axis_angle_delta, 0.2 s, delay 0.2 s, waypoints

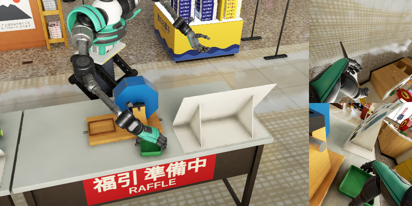R 544 -500 24, -11 18 -98, 87 49 -1, 96, tips 15 -15 122, 21 104 125, 4 105 126, -12 104 121, -28 102 103. L 553 307 178, 98 -22 0, -4 -17 99, 55, tips 15 -12 124, 21 -82 125, 4 -82 125, -12 -83 121, -28 -85 110. Base. Camera 1000 -1415 951, -35 74 -57, 91 42 -1

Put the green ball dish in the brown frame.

right position: 0.0 0.0 0.0; rotation: 0.98 -0.06 -0.17 0.3; gripper: 9.0; thumb: 0.0 0.9 0.2; index: 0.0 -0.7 0.0; middle: 0.0 -0.8 0.0; ring: -0.1 -0.9 0.0; little: 0.0 0.0 0.0
left position: 0.0 0.0 0.0; rotation: -0.71 0.61 -0.35 0.5; gripper: 5.5; thumb: 0.0 0.0 0.0; index: 0.0 0.1 0.0; middle: 0.0 0.0 0.0; ring: 0.0 -0.1 0.1; little: 0.0 0.0 0.0
base: 0.0 0.0 0.0
